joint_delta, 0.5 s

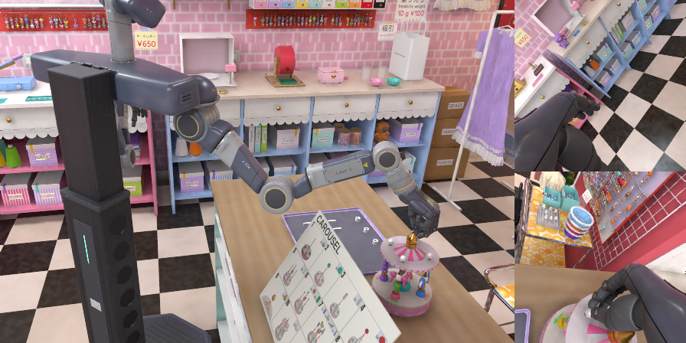R joints 78 58 -13 57 3 -77 13, 277 -803 191, 0 0 -100, 18 -98 0, 0, tips 15 44 125, 24 52 125, 6 52 125, -10 41 61, -21 41 55. L joints 21 27 11 122 1 -112 -9, 410 368 218, 0 0 -100, -92 -39 1, 96, tips 15 12 123, 21 -106 124, 4 -106 125, -13 -107 122, -28 -104 102. Torso joints 617. Base. Camera -817 -964 858, 76 47 -44, 54 -84 3

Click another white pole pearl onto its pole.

R499491500498497511502500t500505499i499497499m500498499r500500500l500500500 L500500500500499500500500 B500500500
